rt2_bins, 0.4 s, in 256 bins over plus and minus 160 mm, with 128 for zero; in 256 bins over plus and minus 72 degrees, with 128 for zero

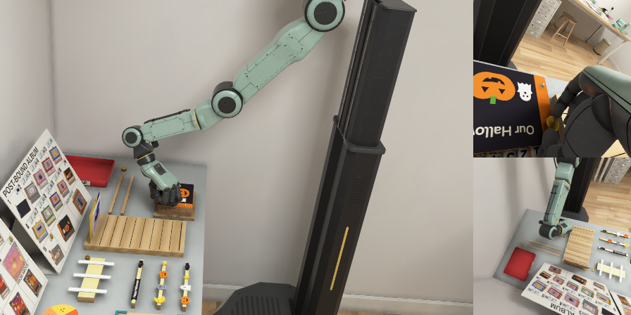R 505 20 48, -2 1 -100, -83 56 3, 9, tips 22 36 128, 24 76 130, 8 53 89, -14 48 80. Base. Camera 451 1596 1071, -10 -88 -46, -99 5 12

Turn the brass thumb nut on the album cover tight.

0 128 128 128 128 128 119 236 128 126 127 128 127 127 128 128 128 128 128 128 128 128 128
